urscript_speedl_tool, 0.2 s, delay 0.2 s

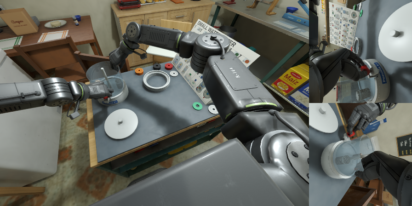R -186 374 496, -25 90 34, -80 0 -60, 0, tips 15 34 104, 22 44 105, 7 44 105, -8 36 47, -18 35 43. L -229 410 341, -19 84 51, -93 1 -36, 17, tips 14 -26 104, 19 -54 106, 5 -56 105, -9 -36 47, -18 -35 43. Base. Head -22 54. Camera 533, 0 81 59, 100 0 0

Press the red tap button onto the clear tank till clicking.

speedl(in_tool([0.001, 0.000, -0.002, 0.00, 0.00, 0.00]), a=5) # right
rq_move(255) # right
set_thumb([0.000, 0.000, 0.000]) # right
set_index([0.000, 0.000, 0.000]) # right
set_middle([0.000, 0.000, 0.000]) # right
set_ring([0.000, 0.000, 0.000]) # right
set_little([0.000, 0.000, 0.000]) # right
speedl(in_tool([0.002, 0.016, 0.004, 0.00, 0.00, 0.00]), a=5) # left
rq_move(251) # left
set_thumb([0.000, 0.000, 0.000]) # left
set_index([0.000, 0.000, 0.000]) # left
set_middle([0.000, 0.000, 0.000]) # left
set_ring([0.000, 0.000, 0.000]) # left
set_little([0.000, 0.000, 0.000]) # left
set_base([0.000, 0.000, 0.00])
set_head([0.00, 0.00])
